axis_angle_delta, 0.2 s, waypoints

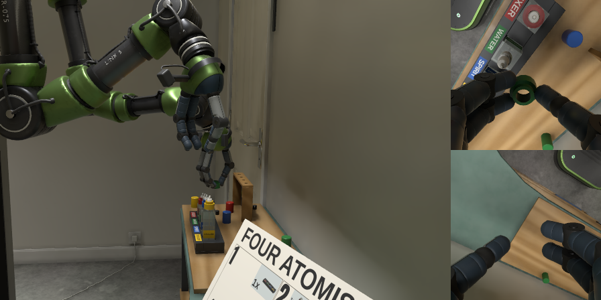R 421 -340 1139, 0 0 -100, -57 82 0, 28, tips 0 -23 145, 12 22 146, -12 22 147. L 501 24 978, 1 -1 -100, 87 50 0, 17, tips 0 17 145, 12 -17 147, -12 -17 146. Base. Camera 346 -1087 1251, 16 97 -16, 99 -15 3

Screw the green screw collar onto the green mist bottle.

right position: 0.0 0.1 0.1; gripper: 2.8; thumb: 0.0 0.0 0.0; index: 0.0 0.0 0.0; middle: 0.0 0.0 0.0
left position: -3.0 -0.1 -0.7; rotation: 0.05 0.07 1.00 9.4; gripper: 0.2; thumb: 0.0 -0.5 -0.2; index: 0.0 0.6 -0.2; middle: 0.0 0.2 0.0
base: 0.0 0.0 0.0
